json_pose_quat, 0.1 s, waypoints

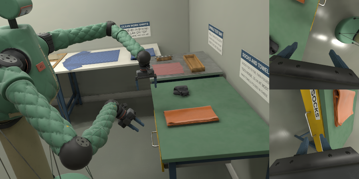R 651 -92 832, 68 0 -73, 73 0 68, 39. L 719 184 957, 0 -1 -100, -100 -9 1, 110. Base. Camera 709 -1234 1617, -5 90 -43, 99 0 -11
{"right": {"position": [0.651, -0.092, 0.832], "rotation": [0.260, 0.657, 0.659, 0.259], "gripper": 0.039}, "left": {"position": [0.719, 0.184, 0.957], "rotation": [0.004, 0.740, -0.673, 0.000], "gripper": 0.110}, "base": [0.000, 0.000, 0.000]}

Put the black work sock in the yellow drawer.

{"right": {"position": [0.657, -0.077, 0.805], "rotation": [0.283, 0.647, 0.650, 0.282]}, "left": {"position": [0.742, 0.201, 0.960], "rotation": [0.001, 0.740, -0.673, 0.001]}}
